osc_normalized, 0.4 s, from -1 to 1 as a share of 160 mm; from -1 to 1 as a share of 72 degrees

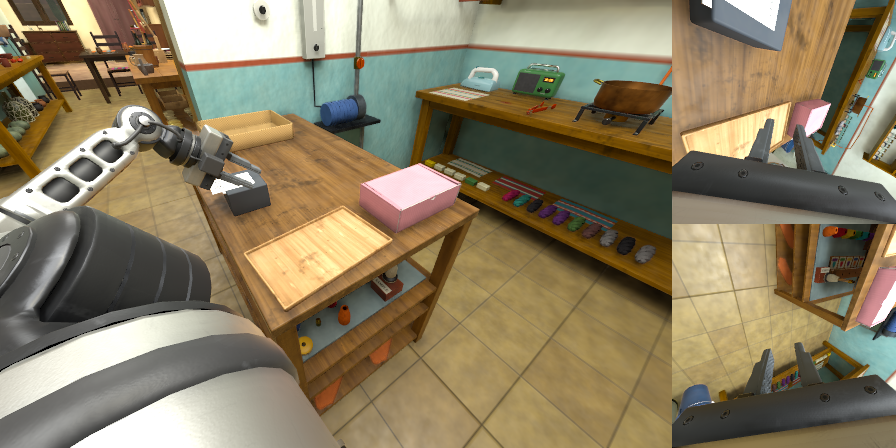R 539 -210 152, 32 49 -81, -13 87 47, 30. L 288 572 159, 76 -13 -64, 63 -9 77, 28. Base. Head 49 39. Camera 97 64 432, 51 58 -63, 75 -66 0

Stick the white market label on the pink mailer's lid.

[0.000, 0.000, 0.000, 0.000, 0.000, 0.000, 0.45, -0.272, 0.504, -0.057, 0.006, -0.001, -0.007, 0.49, 0.000, 0.000, 0.000, 0.000, 0.000]
